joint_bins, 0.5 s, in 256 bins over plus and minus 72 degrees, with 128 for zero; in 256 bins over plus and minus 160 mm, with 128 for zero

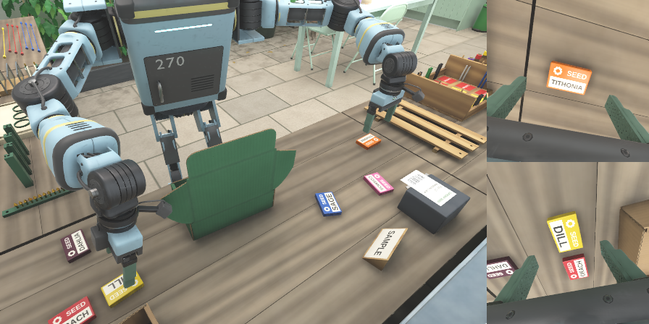R joints 102 26 -85 53 67 -88 -77, 660 -307 91, 7 -26 -96, 96 27 0, 87. L joints 111 75 -103 82 92 -76 19, 465 561 90, 0 0 -100, 20 -98 0, 110. Torso joints 444. Base. Camera 1037 -188 634, -69 29 -66, 39 92 0

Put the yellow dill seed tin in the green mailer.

119 124 128 116 125 139 121 201 115 124 126 125 127 142 127 255 128 128 128 128
